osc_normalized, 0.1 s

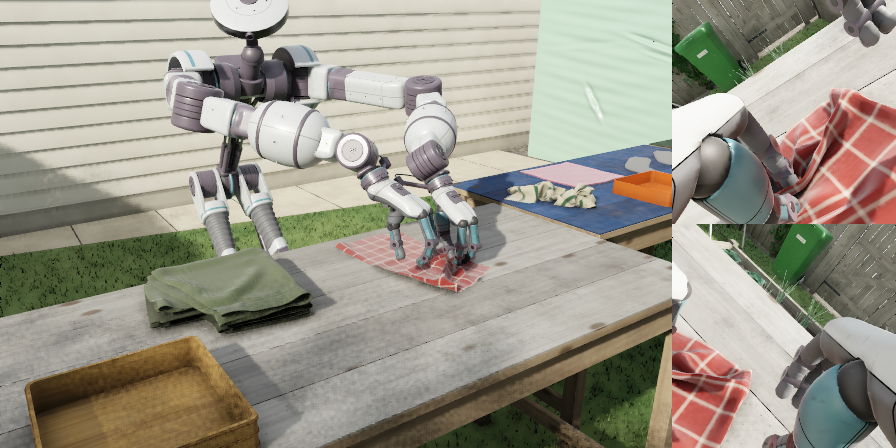R 1047 -40 886, 11 1 -99, 94 32 11, 41, tips 22 27 153, 30 88 154, 6 88 155. L 1000 134 822, 9 1 -100, -99 -7 -9, 4, tips 22 -43 153, 30 -67 156, 6 -67 155. Base. Camera 2004 -803 1383, -81 48 -33, 52 86 -2

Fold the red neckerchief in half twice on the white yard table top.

[0.000, 0.000, 0.000, 0.000, 0.000, 0.000, 0.32, 0.000, 0.000, 0.000, 0.000, 0.000, 0.000, 0.000, 0.000, 0.000, -0.008, 0.000, 0.000, -0.001, -0.015, 0.001, 1.00, 0.001, -0.014, 0.001, 0.000, 0.000, 0.000, 0.000, 0.014, 0.001, 0.000, 0.000, 0.000]
